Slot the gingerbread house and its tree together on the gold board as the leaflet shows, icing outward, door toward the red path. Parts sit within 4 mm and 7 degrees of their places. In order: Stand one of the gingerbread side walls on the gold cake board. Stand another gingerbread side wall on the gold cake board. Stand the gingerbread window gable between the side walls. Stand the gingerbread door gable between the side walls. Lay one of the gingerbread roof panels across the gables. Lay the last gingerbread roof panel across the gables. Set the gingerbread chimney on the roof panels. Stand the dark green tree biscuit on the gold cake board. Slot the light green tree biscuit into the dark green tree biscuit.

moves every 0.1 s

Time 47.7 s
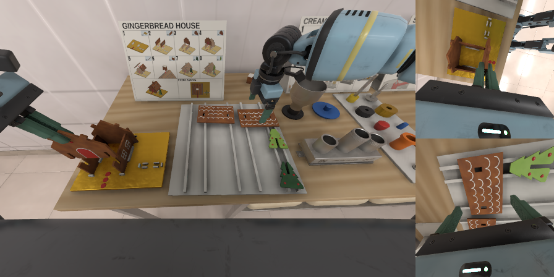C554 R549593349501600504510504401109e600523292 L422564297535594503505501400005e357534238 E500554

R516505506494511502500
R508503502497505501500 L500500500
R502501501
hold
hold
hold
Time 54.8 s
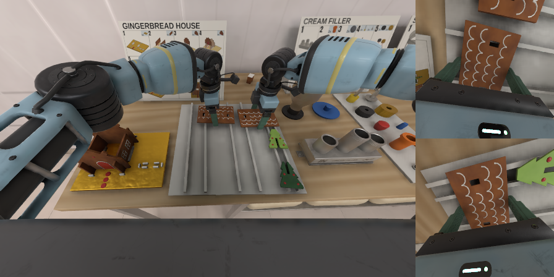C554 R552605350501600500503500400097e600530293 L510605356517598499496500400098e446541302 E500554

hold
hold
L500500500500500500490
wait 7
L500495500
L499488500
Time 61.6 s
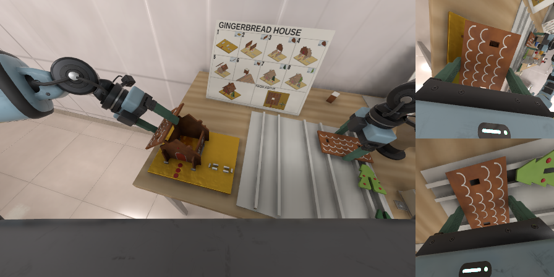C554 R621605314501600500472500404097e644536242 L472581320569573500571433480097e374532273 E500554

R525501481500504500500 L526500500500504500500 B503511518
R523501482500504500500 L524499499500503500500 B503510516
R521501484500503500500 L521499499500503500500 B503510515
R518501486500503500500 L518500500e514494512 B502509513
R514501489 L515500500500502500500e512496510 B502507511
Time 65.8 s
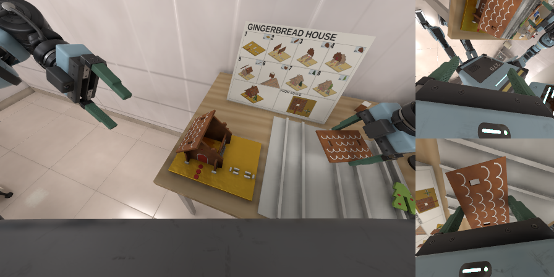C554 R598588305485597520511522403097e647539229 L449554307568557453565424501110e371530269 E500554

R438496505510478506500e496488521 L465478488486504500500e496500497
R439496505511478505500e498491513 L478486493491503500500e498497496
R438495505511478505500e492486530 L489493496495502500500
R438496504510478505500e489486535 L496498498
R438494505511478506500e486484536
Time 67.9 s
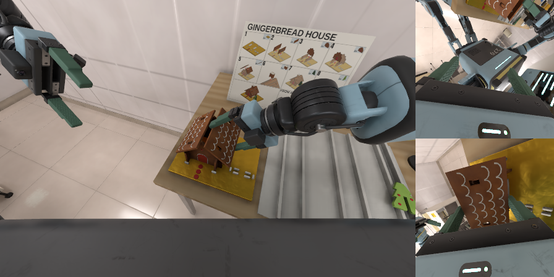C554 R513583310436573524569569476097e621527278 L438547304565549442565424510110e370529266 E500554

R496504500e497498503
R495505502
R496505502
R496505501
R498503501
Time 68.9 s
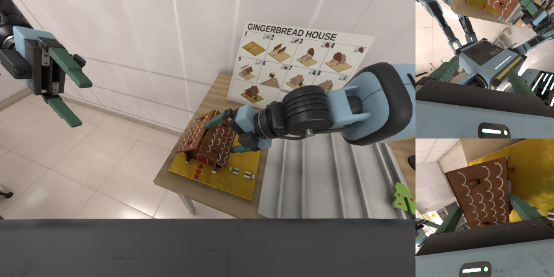C554 R510585310436572524568569476110e619528280 L438547304565549442565424510110e370529266 E500554

hold
R501499500
R505495498
R510489496
R517482494
R523478492500501499500
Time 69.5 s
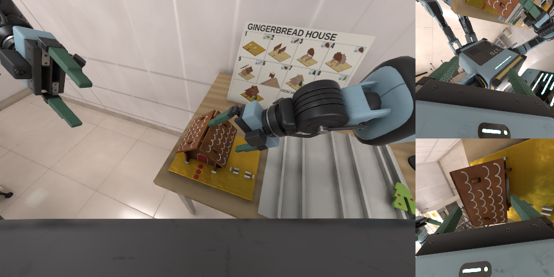C554 R515581309436572524568569476110e623526276 L438547304565548442565424510110e370529266 E500554

R527477491500503497500
R531479490500504495493e519490472
R538478490501506493500e522491466
R543477490501507492489e523494462
R546478491500507491500e521498462
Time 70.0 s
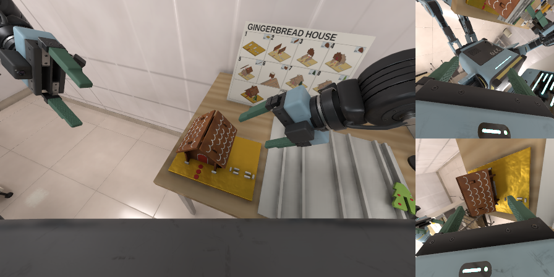C554 R533569304445578531572563470097e635522258 L438547304565548442565424510110e370529266 E500554

R546480493500507491494e518504465
R546483496500507491500e515511470
R547485498500508491494e513514473
R547487501500508491500e511512475
R547488503500508491493e508513480
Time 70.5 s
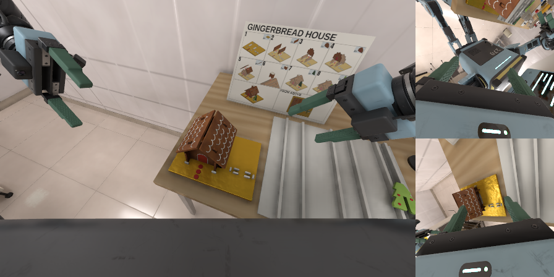C554 R558559301463585537576551461085e643527242 L438547304565548442565424510110e370529266 E500554

R548490506501508490500
R548493507500508490494
R547496510500508491500
R547498513501508491494
R548500515501508491500
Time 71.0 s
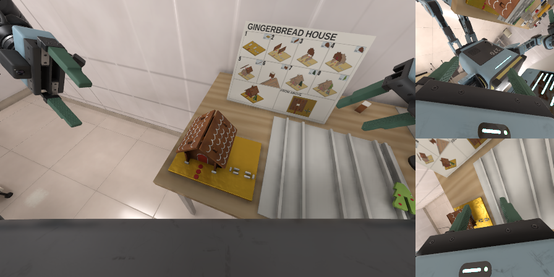C554 R580556304480589542578540451066e646533233 L438547304565549442565424510110e370529266 E500554

R548501516500508491493
R548504519500508491500
R547506521501507491494
R547508523501507491500
R547510525501508491500
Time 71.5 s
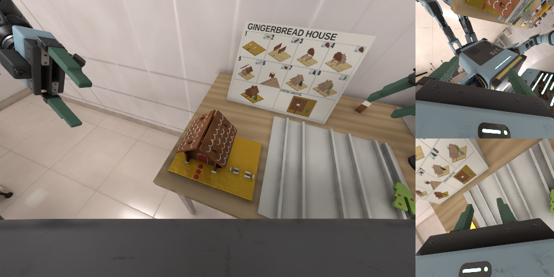C554 R608558315502590544576527440053e646535231 L438547304565549442565424510110e370529266 E500554

R547513528501508490500
R547515531501508490500
R547518533501508491500e496496513
R546519535501508491500e496495516
R547521538501508491500e495496521
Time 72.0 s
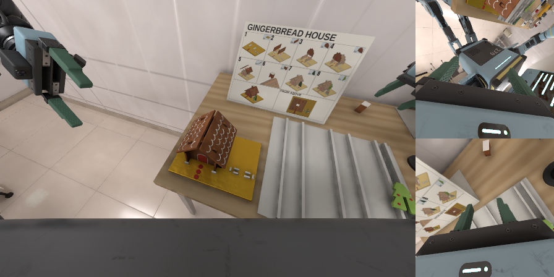C554 R633567331523588542570516430053e645535237 L438547304565549442565424510110e370529266 E500554

R547524540501507491500e493498525
R547526542501507491500e490497531
R546528543501508490500e486497537
R543529544502507491500
R540529544502506492500
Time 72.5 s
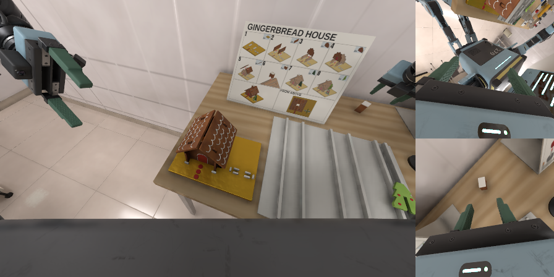C554 R658581353542582538561506421053e639534254 L438547304565549442565424510110e370529266 E500554

R536527539501506492500
R529523534501505493500
R523519528501504495500
R515513519501502496500
R508507511
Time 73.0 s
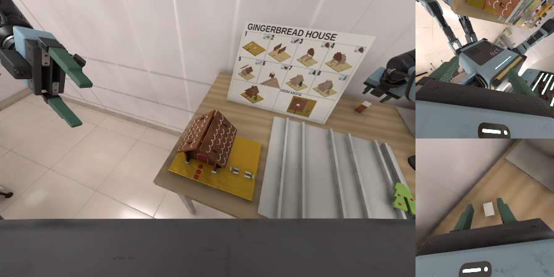C554 R673592368553578535555500416053e626539275 L438547304565549442565424510110e370529266 E500554

R503503505
hold
hold
R500505497
R500511494500499500500
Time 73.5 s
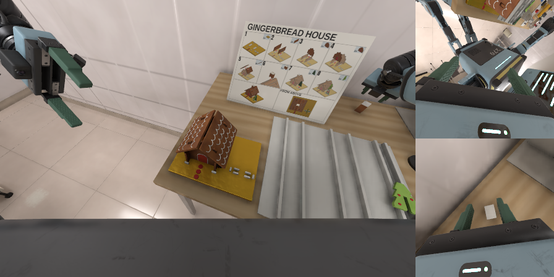C554 R674593369553577535555500417053e625540276 L438547304565549442565424510110e370529266 E500554

R500514493
R499515495501499500500
R500516498
R500516500
R499514501
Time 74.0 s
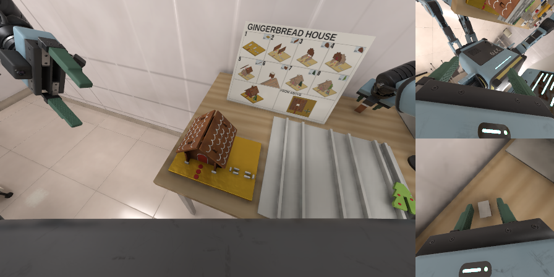C554 R674602367553576537556501417053e627543273 L438547304565549442565424510110e370529266 E500554

R500510500
R500506500
hold
hold
R500499500500500500492
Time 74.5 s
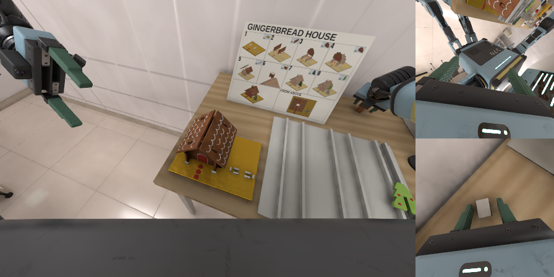C554 R674604367553576537556501417053e627545274 L438547304565549442565424510110e370529266 E500554

hold
R500500500
hold
R500500500499500500460
R500500500499500500460
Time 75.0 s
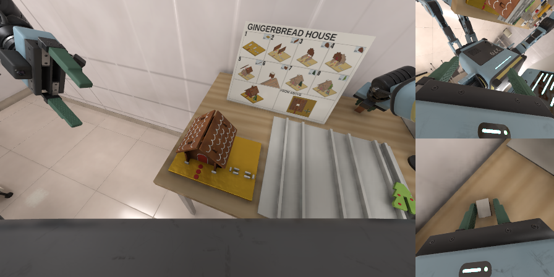C554 R674604367553577536556500417031e626545274 L438547304565549442565424510110e370529266 E500554

R500500500500500500469
hold
hold
hold
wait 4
R500495500
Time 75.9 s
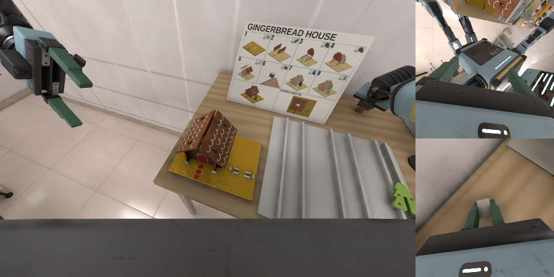C554 R674604367553577536556500417024e626545274 L438547304565549442565424510110e370529266 E500554

R499488499
R496477496500498500500
R491469492500496500500
R484468484500494500500
R476471478500492500500e523483465
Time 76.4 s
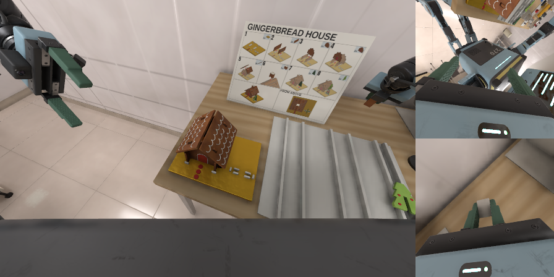C554 R670592363551576539561500420024e633539266 L438547304565548442565424510110e370529266 E500554

R470472473500489500500
R463470468500486500500
R458469464499484500500
R453469462499483500500
R451470463499482500500
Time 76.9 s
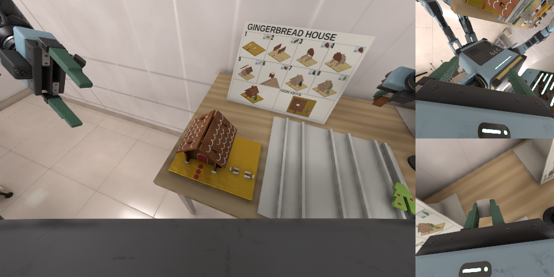C554 R649576346540576551579500438024e644536243 L438547304565548442565424510110e370529266 E500554

R451471465499482500500
R451473467499482501500
R451476469499482501500
R450478471499482500500
R450480473500482500500
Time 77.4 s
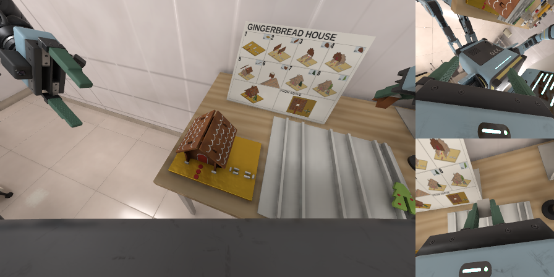C554 R620561327520576562595500470024e646538229 L438547304565548442565424510110e370529266 E500554

R449481474500482500500
R450484476499482500500
R450486478499482500500
R450488480499482501500
R449489482499481500500
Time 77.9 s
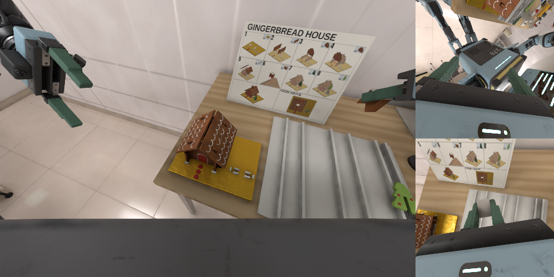C554 R594552315499576564600499502024e647536229 L438547304565549442565424510110e370529266 E500554

R449491484499481500500
R449493486499482500500
R449495488499482501500e494484519
R450497490500481501500
R450499491500481500500
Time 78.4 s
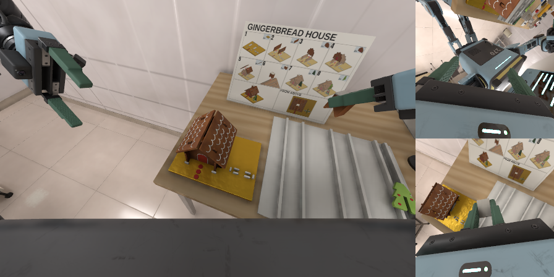C554 R567549309478577560594499535024e644529238 L438547304565549442565424510110e370529266 E500554

R450502493500482500500
R450503495500482500500
R451505497500482500500
R451507498500482501500e482487532
R451509500500482501500e479488533
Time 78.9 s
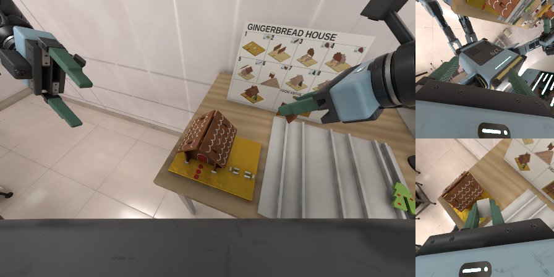C554 R541552307459577549577499564024e637522255 L438547304565549442565424510110e370529266 E500554

R452510502500483500500e476491536
R452513504500482500500e473495537
R452515506500482500500
R452517508500483500500
R452519510500483501500
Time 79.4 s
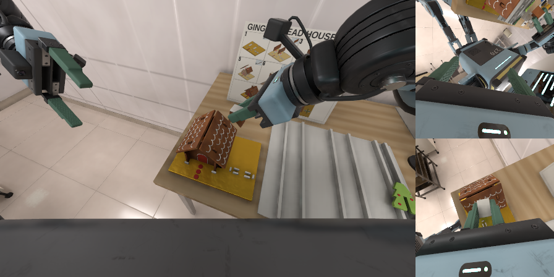C554 R514560310446578533552499585024e621520275 L438547304565549442565424510110e370529266 E500554

R455519511500483501500
R463518511500486500500e472508525
R473514509500490500500
R484508505500494500500
R493503502
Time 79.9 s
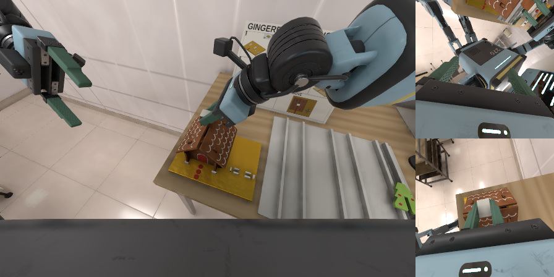C554 R499567314441578521534500594024e608524288 L438547304565549442565424510110e370528266 E500554

hold
hold
R502503501501500501500
R503507501
R502509501
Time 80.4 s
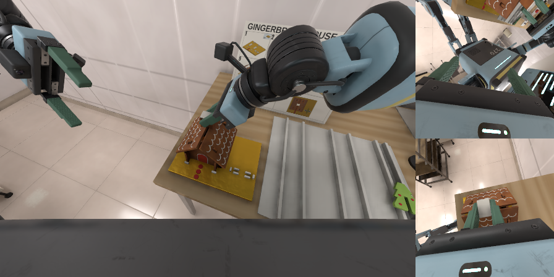C554 R500569314440577522534500594024e608525288 L438547304565549442565424510110e370528266 E500554

R501509501500501500500
R500509500
R500508500
R501506500
R501504500
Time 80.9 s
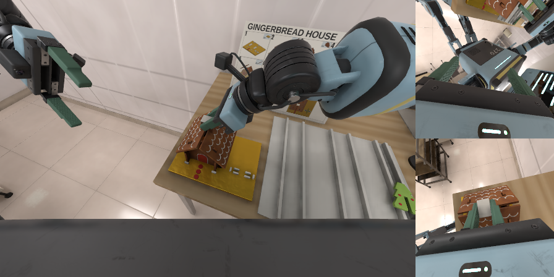C554 R500572314440576523535500594024e609528288 L438547304565549442565424510110e370528266 E500554

hold
hold
R501503500500500499517
hold
hold
hold
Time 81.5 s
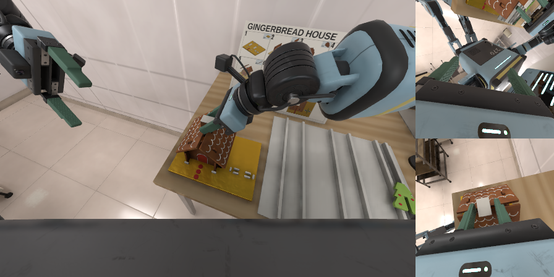C554 R500573314440577523535499594041e609528288 L438547304565548442565424510110e370528266 E500554

R499496500
R499489500
R501481500500499500500
R503475499e503486495
R510479496500497499500
